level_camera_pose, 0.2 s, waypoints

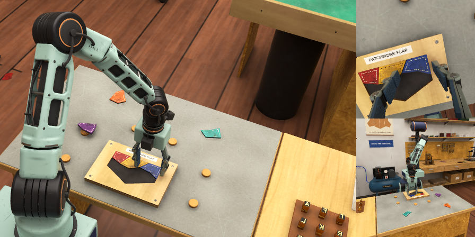R 31 1165 928, 1 100 -1, 94 -1 -35, 76. Base. Camera 1209, 7 71 70, 99 -10 0
R508791482501600499594499465076 B500500500

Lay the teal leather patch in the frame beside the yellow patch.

R510786484501600499594499466076
